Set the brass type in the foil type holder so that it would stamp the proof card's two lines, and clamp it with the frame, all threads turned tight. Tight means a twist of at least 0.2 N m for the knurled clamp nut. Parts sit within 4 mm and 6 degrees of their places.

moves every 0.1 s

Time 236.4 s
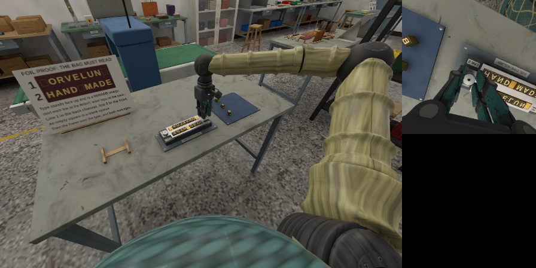C546 R504618401500600499423500436023e617543362

R500503500
R499504500
R499503500
R499502500
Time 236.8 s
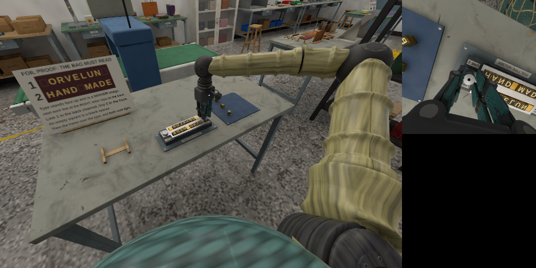C546 R504619401500600499423500436023e617544362

R499501500
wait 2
R499501500501521500500e501501500
R499501500501542500500
R499501500500550500500
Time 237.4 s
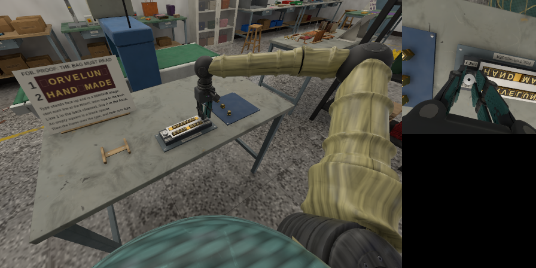C546 R504619400500600500407500462023e617543362

R499501500500550500500e499495499
R499501500500551500500
R499501500500551501500e499495499
R499501500501551500500
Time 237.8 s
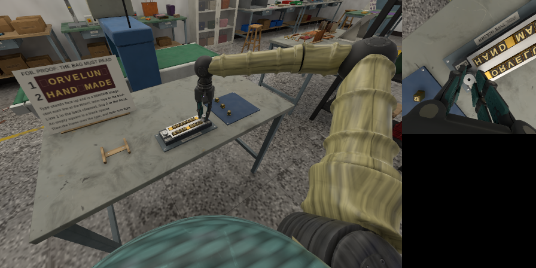C546 R504619401500600499407500536023e616541361

R499501500501551500500e499495499
R499501500500551501500
R499501500500550501500e498495499
R499501500500551500500
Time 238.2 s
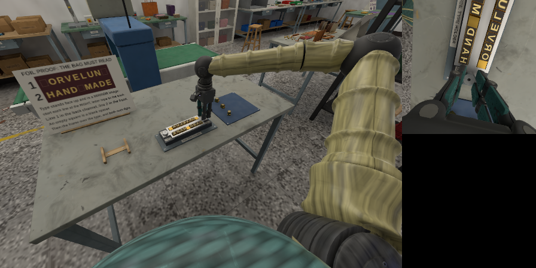C546 R504619401500600500457500590023e615538361

R499501500500551500500e498493499
R499501500500551500500
R499501500500552500500e497493499
R499501500500552500500
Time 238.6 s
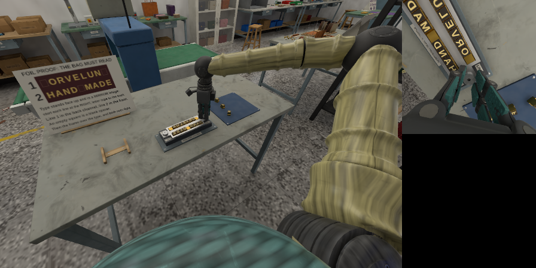C546 R504620401500600500532500595023e614534360

R499501500500552501500e497492498
R499501500501553500500e498492498
R499501500500553500500
R499501500500553501500e496490498
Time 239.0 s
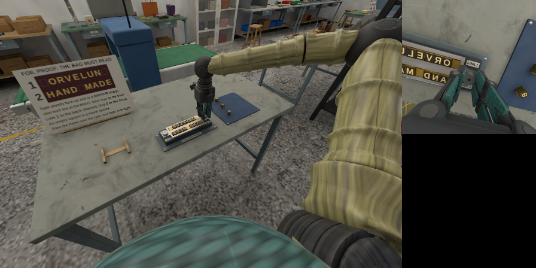C546 R504619400500600500590500544023e613530359

R499501500500553500500e496492499
R499501500500553500500
R499501500500553501500e495489497
R499501500500553501500e495489497
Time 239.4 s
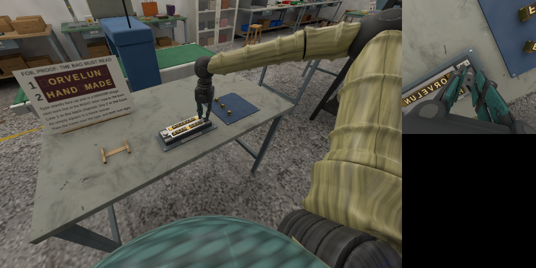C546 R504619401500600500594500467023e611525358

R499501500500553500500e494489498
R499501500500553500500
R499501500501553500500e494487497
R499501500501553500500
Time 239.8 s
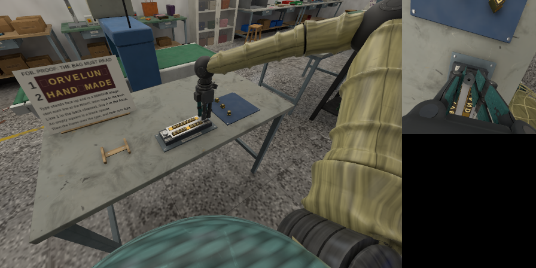C546 R505620401501600500542500409023e608520357

R499501500500548501500e493487496
R499501500500529501500
hold
hold
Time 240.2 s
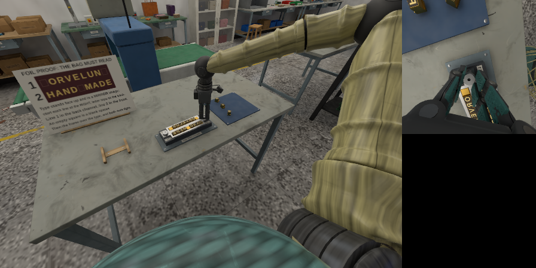C546 R505620401500600500498500400023e606516356

R499500500500500500500
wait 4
R499500500500500500500
hold
hold
hold
R500500500500500500510
